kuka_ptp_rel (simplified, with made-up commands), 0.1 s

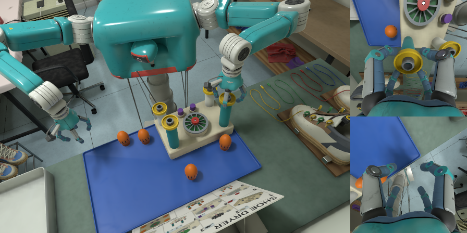R joints 105 73 -105 110 -74 69 23, 438 -297 969, 1 1 -100, -88 -47 -1, 66, tips 0 -40 123, 40 0 123, 0 40 123, -39 0 123. L joints 83 75 -65 117 -77 93 -53, 400 281 1027, 0 0 -100, -42 -91 0, 63, tips 0 38 123, 38 0 123, 0 -38 123, -38 0 123. Torso joints 426. Base. Camera 917 101 1631, -61 -2 -80, 8 99 -9

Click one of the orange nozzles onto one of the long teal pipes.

R: PTP_REL {A1 -0.10, A2 0.09, A3 -0.04, A4 0.14, A5 -0.13, A6 -0.10, A7 0.04}
R: GRIP(66.8)
L: PTP_REL {A1 1.67, A2 -0.62, A3 0.75, A4 -0.96, A5 1.47, A6 1.64, A7 0.43}
L: GRIP(67.8)
